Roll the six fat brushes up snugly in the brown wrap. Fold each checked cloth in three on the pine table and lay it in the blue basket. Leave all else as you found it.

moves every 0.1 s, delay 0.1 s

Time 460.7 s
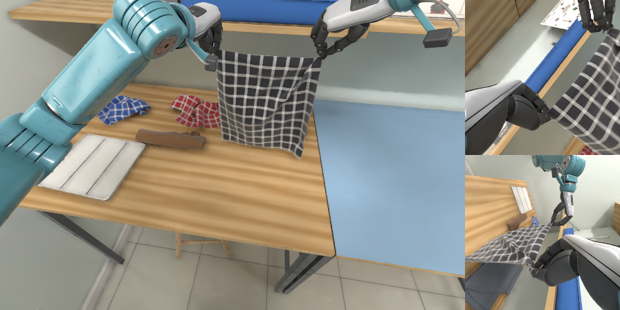C549 R557550369508583555402496521000t517541623i521556625m504556625e611530282 L494554379509583556464555425000t514456623i520445625m504448623e423564309 E509549

hold
hold
hold
hold
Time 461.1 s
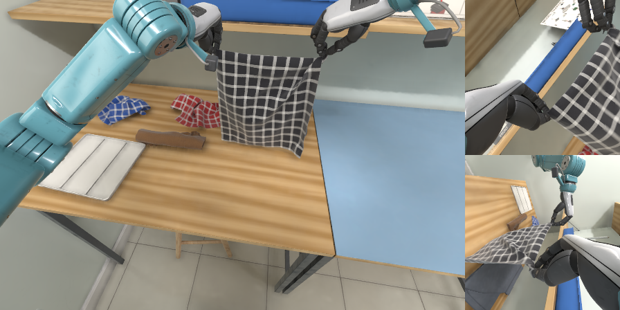C549 R557550369508583555402496521000t517541623i521556625m504556625e611530282 L494554379509583556464555425000t514456623i520445625m504448623e423564309 E509549

hold
hold
hold
hold
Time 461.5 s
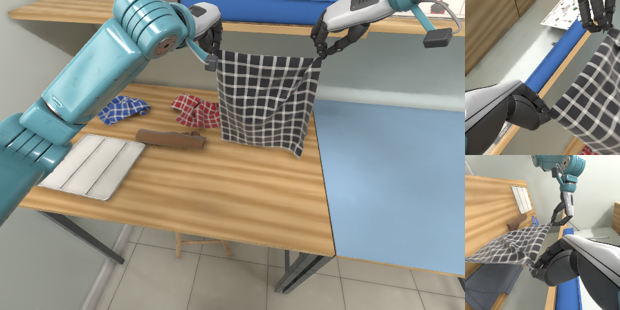C549 R557550369508583555402496521000t517541623i521556625m504556625e611530282 L494554379509583556464555425000t514456623i520445625m504448623e423564309 E509549

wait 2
R500503502501501501500 L500502503
R500507504501502501500 L500505506
R501514506500503502500 L501508508
R501518507500504503500 L501511506
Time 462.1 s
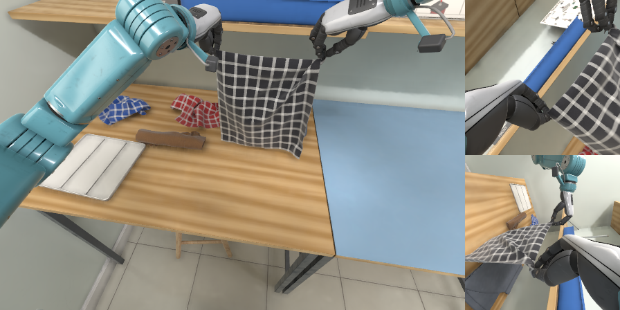C549 R557554371508583556403494524000t517541623i521556625m504556625e611532282 L494556382509583556464555425000t514456623i520445625m504448623e423565309 E509549

R502521506500505503500 L499512496498500501500
R501522503500504503500 L498513484497500501500
R499519493499503502500 L496513478496500500500e489505494
R498516483497501501500 L496514477496500501500
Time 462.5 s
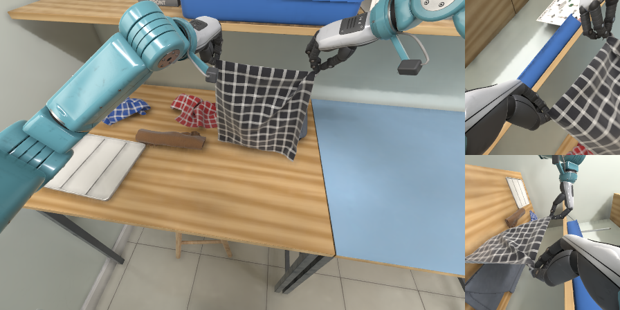C549 R557562371508583555405491529000t517541623i521556625m504556625e613537281 L493561376508585553463551423000t514456623i520445625m504448623e421568307 E509549

R497514478496500501500t499507498i499494498 L497514478496500501500
R497516478496500501500t499506498i499495498e512501489 L497516478496500501500
R496516478496500500500t500507498i499494498 L497517479496500500500
R496516479496500500500t500509497i500493497m500497498 L496518480496500500500
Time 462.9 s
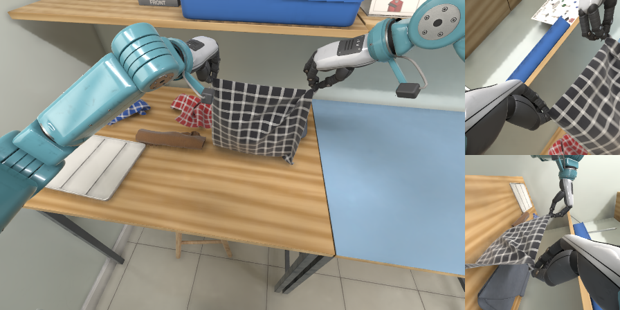C549 R555569361508586550405492530000t516541623i521556625m504556625e618538276 L492569366507588547463546420000t514456623i520445625m504448623e417571304 E509549

R497518480495500501500t500511496i500491497m500496498 L497518481496500501500
R498519481495500501500t500506498i500494498m500498499 L497519482496500501500
R497519481496500501500 L497520482496500501500
R497519480496500501500 L497519481496500501500
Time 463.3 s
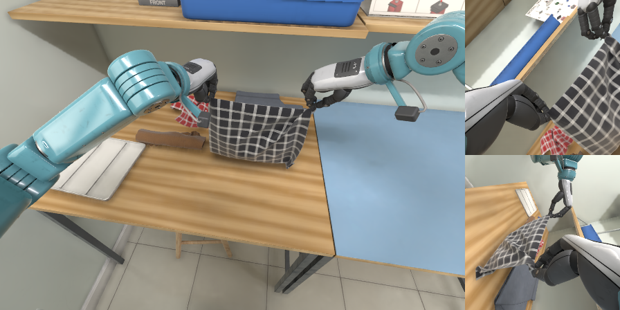C549 R554576353507589545405492530000t516541623i521556625m504556625e621541273 L490576359506590543462542418000t514456623i520445625m504448623e414575300 E509549

R497519481496500501500 L497519481496500501500
R497519481496500500500 L497519482495500500500
R497519481496499500500 L497520482495500500500
R497519481495499501500 L497519481496500501500e492505492
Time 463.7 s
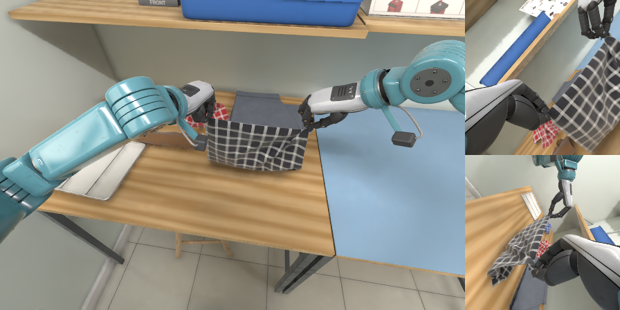C549 R553584345506592540405493530000t516541623i521556625m504556625e624544270 L489585350506593537462537415000t514456623i520445625m504448623e411579297 E509549

R497519481495500501500 L498519481496500501500
R497519481496500501500 L497519482496500501500
R497519481496500500500 L497520481496500501500
R497519481496500500500 L497519481496500500500
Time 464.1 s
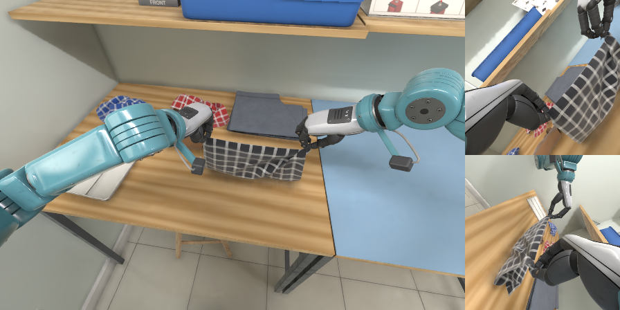C549 R552594335505594533405494531000t516541623i521556625m504556625e626547267 L488594341504595531461531413000t514456623i520445625m504448623e409582293 E509549

R497520481496500501500e504504494 L497519482496500500500
R497520482496500501500 L497520482496500501500
R497519482496500501500 L498520482496500501500
R497519481495500501500 L498519482496500501500
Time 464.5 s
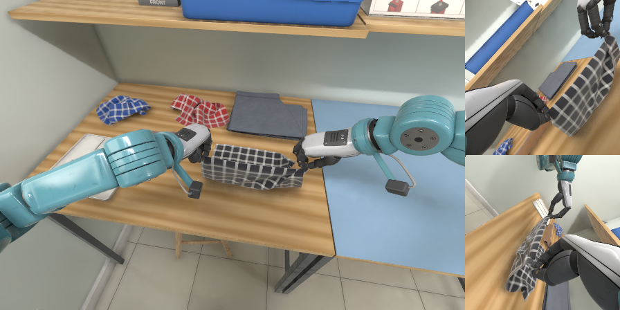C549 R550601328504596528405495531000t516541623i521556625m504556625e627549264 L487601334504596527461526412000t514456623i520445625m504448623e406585288 E509549

R497520481495500501500 L497520482496500501500
R498520482495500500500 L497520482495500501500
R498520482495500500500 L497520482495500501500
R497519482496500501500 L497520482495500501500
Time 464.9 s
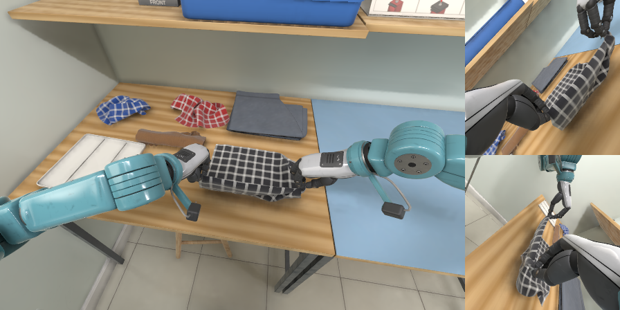C549 R549611319503598520405496532000t516541623i521556625m504556625e628553262 L485611325502598519461519410000t514456623i520445625m504448623e404588283 E509549

R497519482496500501500 L497520482496500500500e493503490
R497520482495500501500 L497519482496500500500
R497520482495500501500 L497520482495500501500
R497520481495500500500 L498520482495500501500
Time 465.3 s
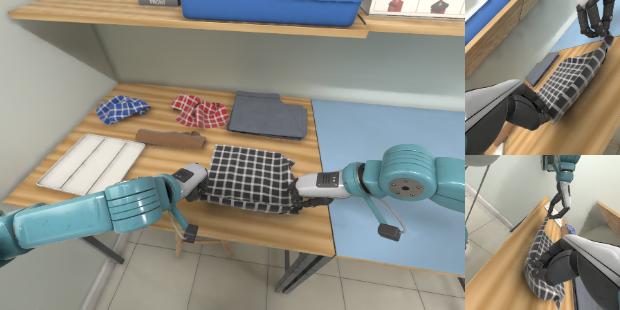C549 R548618312502599515405497532000t516541623i521556625m504556625e629556260 L484618318502599514461513409000t514456623i520445625m504448623e402590279 E509549

R498520481496500500500 L498519481496500501500
R497519481496500501500 L497518480497500500500
R497518480496500501500e501505495 L497518480497500500500
R497517480 L497518480497500501500
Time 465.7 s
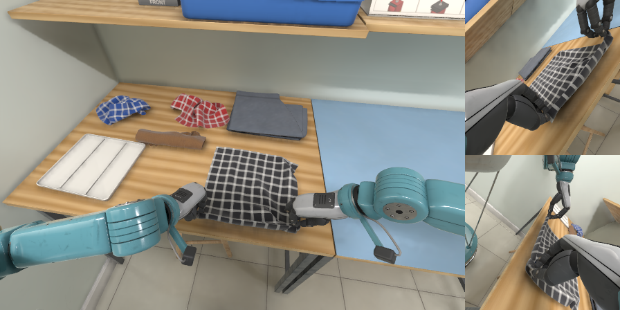C549 R547628302501600508405498532000t516541623i521556625m504556625e629560258 L483628308501600508461508408000t514456623i520445625m504448623e400592273 E509549

R497515481498500500500 L497516482498500501500
R497514483497500500500 L497514484498500500500
R498510488 L498510488498500500500
R498507492 L499507492
